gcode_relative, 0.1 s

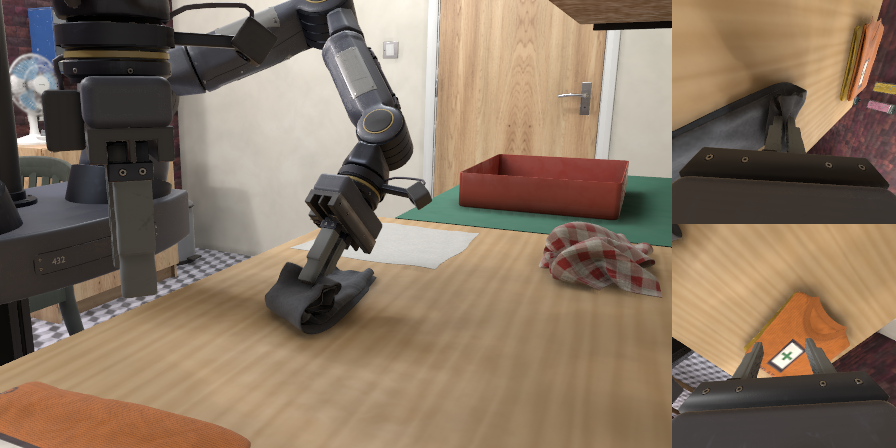R 529 -299 163, 0 0 -100, 77 -64 0, 60. L 477 45 46, -13 -69 -71, -14 -70 70, 6. Base. Camera 831 -594 281, -44 87 -22, 89 45 0

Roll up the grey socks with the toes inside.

T1 G91 G1 X-0.1 Y-0.4 Z-0.1
T2 G91 G1 X0.0 Y0.0 Z0.0 A0.0 B0.0 C0.0 S36.0
